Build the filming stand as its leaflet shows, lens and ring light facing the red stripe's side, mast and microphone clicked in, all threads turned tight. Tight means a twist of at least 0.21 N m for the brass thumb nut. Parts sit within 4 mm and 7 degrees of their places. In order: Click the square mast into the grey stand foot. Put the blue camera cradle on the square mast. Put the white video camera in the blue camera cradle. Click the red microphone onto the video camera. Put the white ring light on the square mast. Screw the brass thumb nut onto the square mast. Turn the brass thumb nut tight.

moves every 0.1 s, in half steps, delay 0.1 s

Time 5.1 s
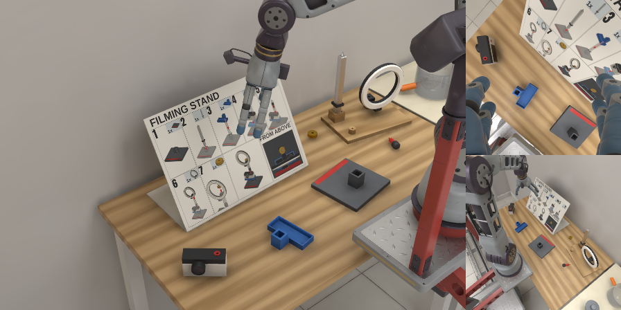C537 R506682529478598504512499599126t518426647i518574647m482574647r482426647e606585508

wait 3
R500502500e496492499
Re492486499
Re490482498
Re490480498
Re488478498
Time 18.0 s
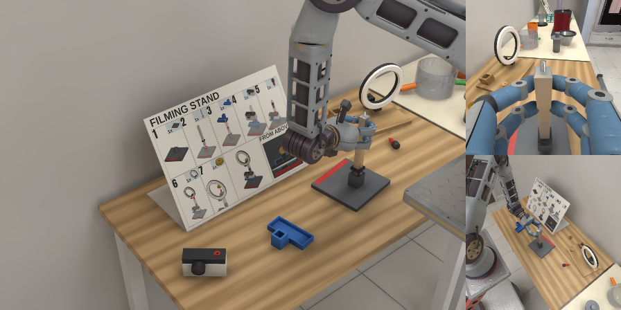C537 R576711551566533568572499431011t519487645i518514645m482514645r482487645e544596506

R500494500
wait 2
R500498500t500522489i500468483m500469483r500531483
R500500500t500507497i500490496m500490496r500510496
Rt500499500i500500501m500500501r500500501
Ri500501500m500501500r500499500
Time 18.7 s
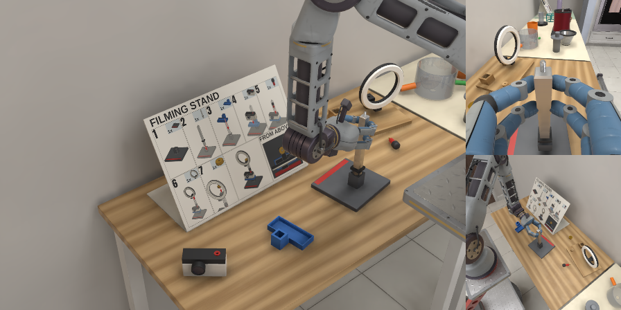C537 R576711551565534568572499431014t518486646i518515646m482515646r482486646e545595506

Rt500499500
Ri500500499m500500499r500500499
Rt500497499i500502499m500502499r500498499
Rt500493500i500507500m500507500r500493500
Rt500492501i500508501m500508501r500491501
R495496495t500496501i500504501m500504501r500495501
R483488483t500496501i500504501m500504501r500495501
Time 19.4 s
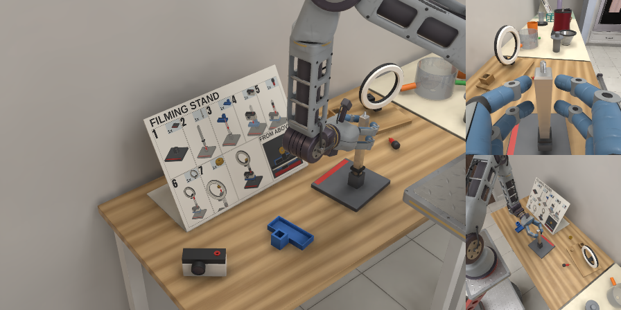C537 R576711551565534568572499431029t518478646i518523646m482523646r482478646e545595506

R472484473t500493500i500506500m500506500r500493500
R471484469t500490500i500510500m500510500r500490500
R472486471497492493500t500489500i500512500m500512500r500489500
R476490474492480486500t500489500i500512500m500512500r500488500
R476496472488470478500t500489500i500512500m500512500r500488500
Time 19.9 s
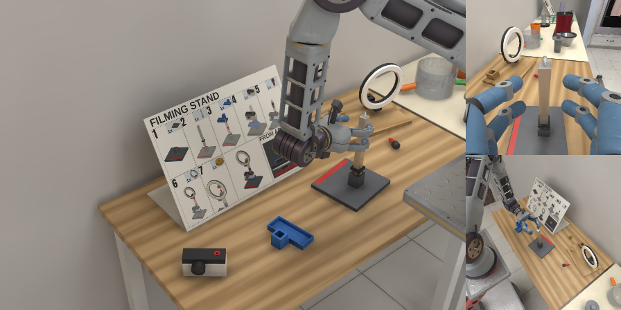C537 R569707544563533570575496434051t518466646i518534646m482533646r482467646e544593499

R471500467483460469500t500488500i500512500m500512500r500488500
R468502464480454464500t500488500i500512500m500512500r500488500
R470504464480452462500t500488500i500512500m500512500r500488500
R471508467480452460500t500489500i500512500m500512500r500488500
R471510467478452460500t500489500i500512500m500512500r500488500
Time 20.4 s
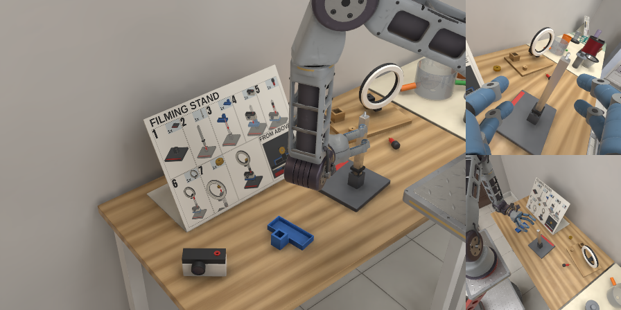C537 R559707535539530587587457476090t518446647i518553647m482553647r482447647e542594480

R473512469481452458500t500489500i500512500m500512500r500488500
R473514469483454457500t500488500i500511500m500511500r500489500
R474518471483454457500t500492500i500507500
R476518474483456455500t500497500
R476518474485456455500
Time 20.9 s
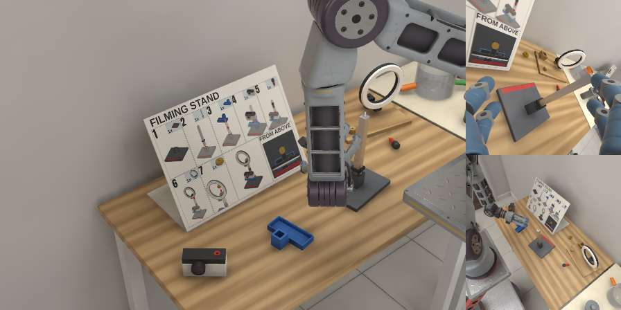C537 R552711527514534593566427517119t518432647i518567647m482567647r482433647e543595470

R476520474485456455500
R478520474488456453500
R478520476490456452500
R478522474490456452500
R478522476492456452500
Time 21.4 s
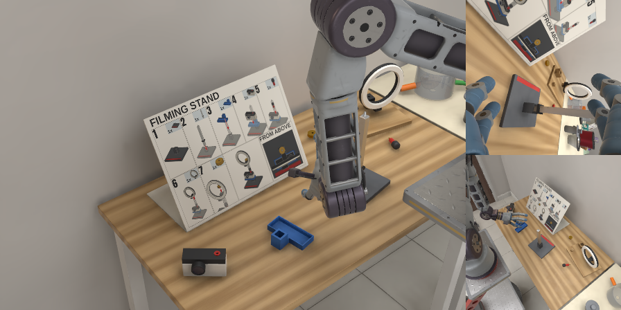C537 R545717520493543590514411544119t518433647i518567647m482567647r482433647e544595463

R480524476494456452500
R480524476496456453500
R479524478496454455500
R481524479497454455500
R483524479500454453500
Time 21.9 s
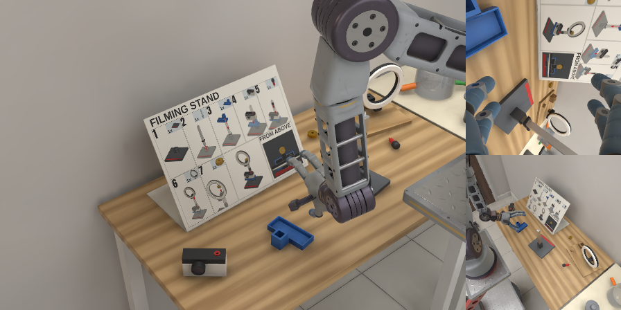C537 R539724514479554582456420541119t518433647i518567647m482567647r482433647e544596460

R483524479502452454500
R483526481501452456500
R485526481503452458500
R487526482505450458500
R489526482505448460500
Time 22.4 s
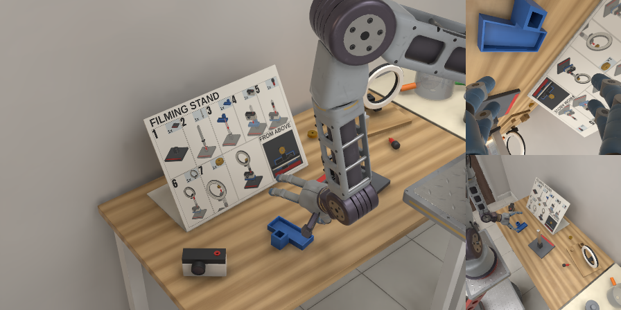C537 R534732507468564570412452504119t518433647i518567647m482567647r482433647e543598460

R489526484506448463500
R488526486508446463500
R490528488508444465500
R493528491507444469500
R495528493507444471500
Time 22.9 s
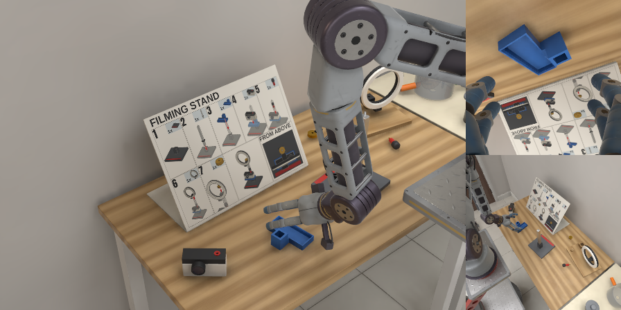C537 R531739503459571558411482459119t518433647i518567647m482567647r482433647e541601463

R494528497506446475500
R493526503505454481500
R491526507504470489500
R491518507501486494500
R495508503
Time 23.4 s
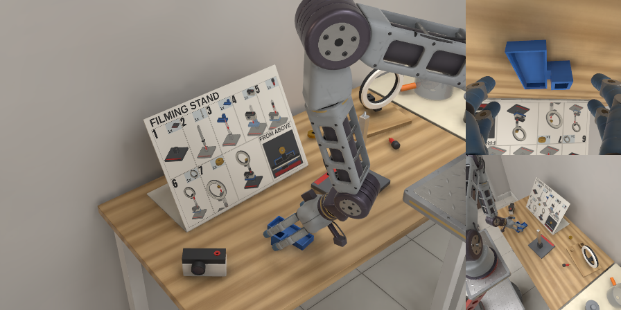C537 R528747503453576544432500426119t518433647i518567647m482567647r482433647e538606473

hold
R500500502500500500500
hold
R500500500
R495508503t500504500i500497500m500497500r500504500
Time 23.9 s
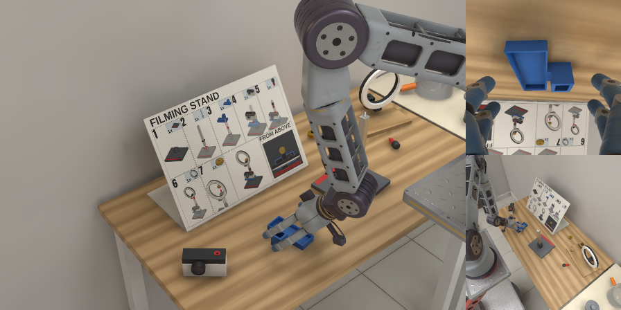C537 R528747503453577543433500426119t518433647i518567647m482567647r482433647e538606474

R486522512t500508500i500494500m500493500r500507500
R481528517t500510500i500491500m500490500r500510500
R483526515t500509500i500490500m500489500r500511500
R488518510500500502500t500507500i500489500m500489500r500511500
Rt500505500i500489500m500489500r500511500
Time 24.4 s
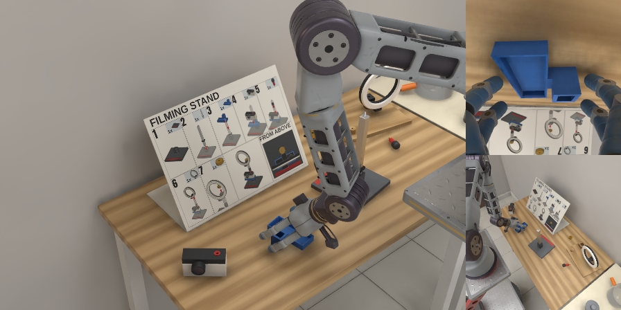C537 R525753507453577544433500426097t518444647i518557647m482556647r482444647e536611478

Rt500505500i500489500m500489500r500511500
R500500500t500506500i500489500m500488500r500512500
Rt500507500i500489500m500488500r500512500
Rt500508500i500489500m500488500r500511500
Rt500499500i500496500m500497500r500503500
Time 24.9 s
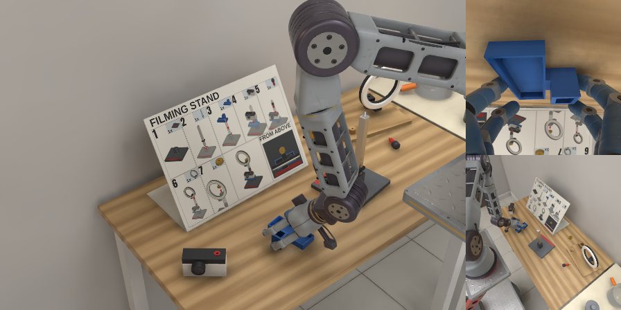C537 R524753507452576543433500426077t518451647i518544647m482539647r482461647e535612478

Rt500505500i500488499m500492499r500508499
Rt500512500i500480497m500486497r500514497
Rt500514500i500480497m500485497r500515497
Rt500521498i500475495m500484496r500517496
R500490500500498500500i500474495m500489497
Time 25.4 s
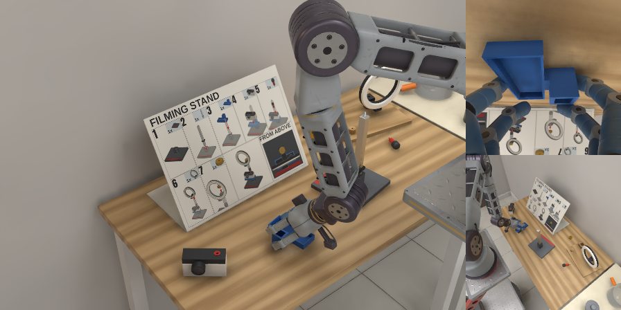C537 R524753507452576544433500426075t518451647i518542647m482523644r482477644e535612478

R500474502500496500500
R501454508498490500500i500473495
R504436515494480499500m500500501
R507418528490470498500
R513404541488460498500
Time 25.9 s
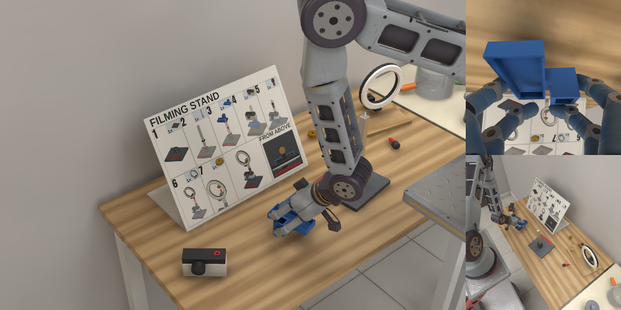C537 R525742509448578536441498419074t518452646i518542647m482515642r482486642e539602484

R518402552488456500500
R523408557488454502500
R526418559489454504500
R532424560493456505500
R539428557497458506500
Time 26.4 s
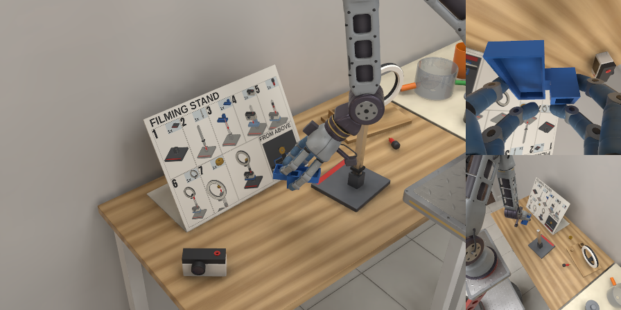C537 R530717522439579504479489403074t518452646i518542647m482515643r482486642e563574518

R543430556501460506500
R548434555505460505500
R552436553507462505500
R556438552507462507500
R558442550509460508500
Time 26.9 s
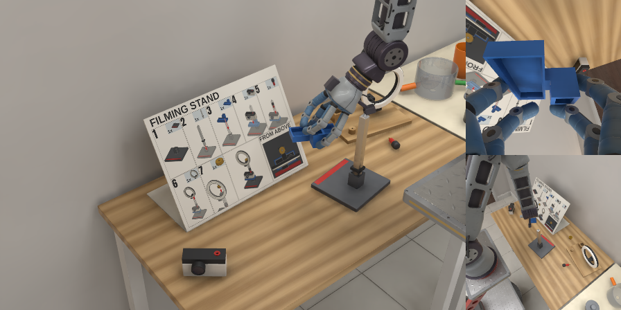C537 R543698536437576484516492402074t518452646i518542647m482515643r482486642e592559532

R564446551509458506500
R572450553508456503500
R576462551506452501500
R579480548504448499500
R567504538500454498500
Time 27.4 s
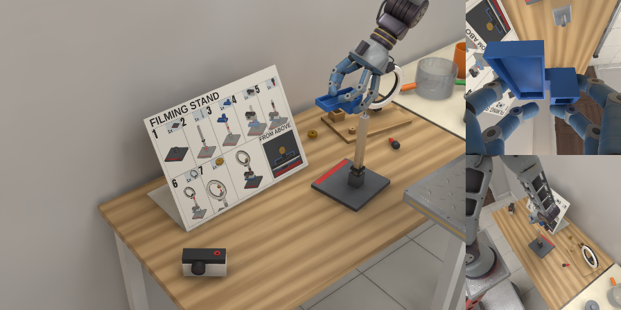C537 R563685549445575464555501416074t518452646i518542647m482515643r482486642e613552535

R539522523498468498500
R515524509498482498500
R504514503500492498500
hold
hold
